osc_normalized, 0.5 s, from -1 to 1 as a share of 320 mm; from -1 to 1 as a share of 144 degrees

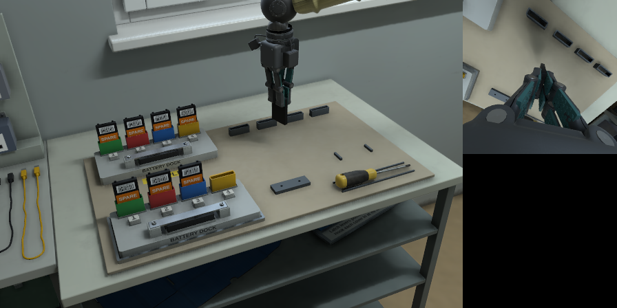R 828 -259 152, 1 0 -100, -5 -100 0, 8. Base. Camera 71 503 667, 66 -52 -54, -64 -76 -5

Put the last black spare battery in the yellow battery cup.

[-0.083, 0.293, 0.043, -0.001, 0.003, -0.257, 0.99, 0.000, 0.000, 0.000]
